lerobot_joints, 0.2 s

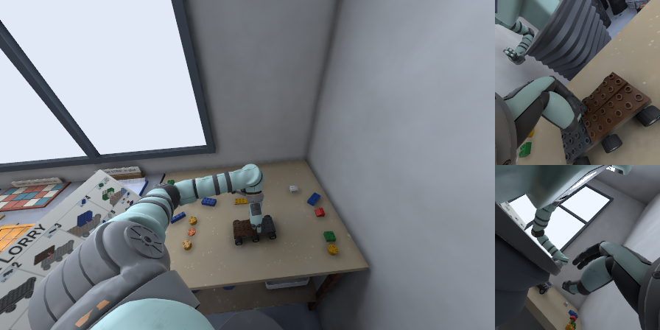R joints -33 33 -11 136 136 -58 -81, 195 -105 156, 29 82 -50, 17 47 87, 35, tips 13 16 104, 18 63 106, 4 64 105. L joints 30 56 -34 96 135 -114 -61, 354 269 49, 0 0 -100, 66 75 0, 0, tips 18 -36 68, 15 -36 103, 5 -36 62. Torso joints 282. Base. Head 40 35. Camera 98 53 623, 58 53 -62, 64 -77 -5
{"right_j1.pos": -32.8, "right_j2.pos": 32.9, "right_j3.pos": -11.1, "right_j4.pos": 135.8, "right_j5.pos": 136.2, "right_j6.pos": -58.0, "right_j7.pos": -80.7, "right_grip.pos": 43, "right_thumb_x.pos": 12.6, "right_thumb_y.pos": 15.7, "right_thumb_z.pos": 104.4, "right_index_x.pos": 17.7, "right_index_y.pos": 62.9, "right_index_z.pos": 105.6, "right_middle_x.pos": 3.7, "right_middle_y.pos": 63.6, "right_middle_z.pos": 105.1, "left_j1.pos": 29.9, "left_j2.pos": 56.4, "left_j3.pos": -34.2, "left_j4.pos": 96.4, "left_j5.pos": 134.7, "left_j6.pos": -113.9, "left_j7.pos": -61.2, "left_grip.pos": 0, "left_thumb_x.pos": 17.9, "left_thumb_y.pos": -36.5, "left_thumb_z.pos": 67.6, "left_index_x.pos": 15.2, "left_index_y.pos": -35.7, "left_index_z.pos": 103.0, "left_middle_x.pos": 5.1, "left_middle_y.pos": -36.2, "left_middle_z.pos": 62.3, "t1.pos": 282.2, "forward.pos": 0.0, "left.pos": 0.0, "turn_left.pos": 0.0, "pan.pos": 40.0, "tilt.pos": 35.0}

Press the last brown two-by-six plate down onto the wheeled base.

{"right_j1.pos": -32.7, "right_j2.pos": 32.9, "right_j3.pos": -11.2, "right_j4.pos": 136.1, "right_j5.pos": 135.9, "right_j6.pos": -57.7, "right_j7.pos": -80.4, "right_grip.pos": 43, "right_thumb_x.pos": 12.7, "right_thumb_y.pos": 15.4, "right_thumb_z.pos": 104.5, "right_index_x.pos": 17.6, "right_index_y.pos": 63.1, "right_index_z.pos": 105.6, "right_middle_x.pos": 3.7, "right_middle_y.pos": 63.6, "right_middle_z.pos": 105.0, "left_j1.pos": 29.7, "left_j2.pos": 56.4, "left_j3.pos": -34.1, "left_j4.pos": 96.1, "left_j5.pos": 134.4, "left_j6.pos": -113.9, "left_j7.pos": -61.7, "left_grip.pos": 0, "left_thumb_x.pos": 17.9, "left_thumb_y.pos": -36.8, "left_thumb_z.pos": 67.2, "left_index_x.pos": 13.3, "left_index_y.pos": -43.5, "left_index_z.pos": 105.9, "left_middle_x.pos": 5.1, "left_middle_y.pos": -36.2, "left_middle_z.pos": 62.2, "t1.pos": 281.4, "forward.pos": 0.0, "left.pos": 0.1, "turn_left.pos": 0.0, "pan.pos": 39.9, "tilt.pos": 35.0}
